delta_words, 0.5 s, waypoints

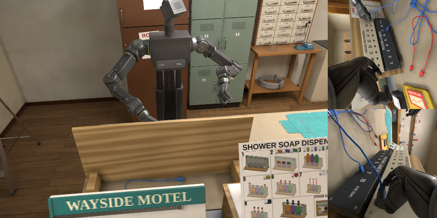R -69 823 1007, 8 72 -68, 100 -3 9, 5, tips 15 27 90, 15 50 92, 5 38 52, -9 37 47, -19 35 42. L 353 772 1238, 50 68 -53, 72 0 69, 16, tips 14 -20 91, 14 -60 91, 6 -36 62, -8 -34 55, -18 -33 50. Base. Camera 1019, -2 54 84, 100 4 0

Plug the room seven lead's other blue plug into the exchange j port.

R right 1 near 5 tipaway 0 close 5t501518490i504483489m500500500r500500500l501499501 L right 0 open 1t500500500i500499500m500500500r500500499l500500499 B500500500
